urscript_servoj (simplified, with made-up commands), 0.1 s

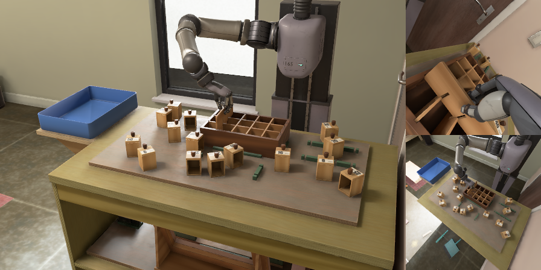R joints 121 70 50 107 -43 -62 -77, 416 -180 128, 0 6 -100, -8 99 6, 1, tips 13 31 105, 20 45 106, 6 44 106, -9 35 48. Torso joints 766. Base. Camera 1660 297 721, -81 -37 -46, -40 92 -3
servoj([2.1035, 1.2218, 0.8756, 1.8610, -0.7464, -1.0768, -1.3492])
rq_move(252)
set_thumb([0.013, 0.031, 0.105])
set_index([0.020, 0.045, 0.106])
set_middle([0.006, 0.044, 0.106])
set_ring([-0.009, 0.035, 0.048])
set_torso([0.766])
set_base([0.000, 0.000, 0.0000])

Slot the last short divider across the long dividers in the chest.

servoj([2.0698, 1.2317, 0.8602, 1.8701, -0.7578, -1.0307, -1.3874])
rq_move(255)
set_thumb([0.013, 0.050, 0.097])
set_index([0.018, 0.037, 0.103])
set_middle([0.004, 0.034, 0.101])
set_ring([-0.009, 0.036, 0.047])
